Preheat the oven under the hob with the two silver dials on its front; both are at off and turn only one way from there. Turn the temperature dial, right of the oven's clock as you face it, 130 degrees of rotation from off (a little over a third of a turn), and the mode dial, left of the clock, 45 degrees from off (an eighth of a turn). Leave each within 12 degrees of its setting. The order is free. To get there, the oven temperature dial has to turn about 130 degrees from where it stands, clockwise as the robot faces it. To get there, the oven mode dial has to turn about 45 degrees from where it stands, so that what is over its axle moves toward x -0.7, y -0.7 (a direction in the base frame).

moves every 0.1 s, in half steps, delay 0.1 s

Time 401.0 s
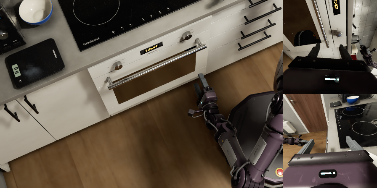C567 R541870518417537457457508590110e643784535 L522929445472511595521404518065e557874320

L499484556516490469500
L497484557517492470500
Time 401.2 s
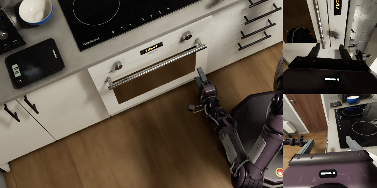C567 R541870518417537457457507590110e643784534 L522927452469509595509401512065e557878324

L497486555517492470500
L495486555517492470500
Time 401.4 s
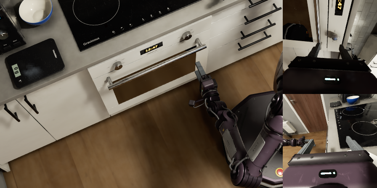C567 R541870518417537457457508590110e644784534 L521925459467507594496400506065e558882329

L495486555517492470500
L493486556517494470500
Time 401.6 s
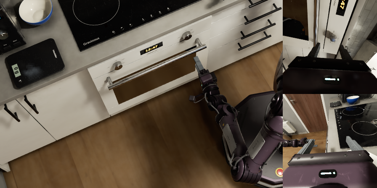C567 R541870518417537457457508590110e644784534 L521924465465504593485401499065e559886334

L490488555517494470500
L491490544514494477500
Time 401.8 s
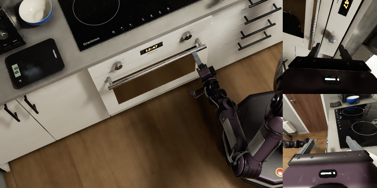C567 R541870518417537457457508590110e644784534 L520923472463503593474404492065e560890339

L495494528510496485500
L497496513506498492500
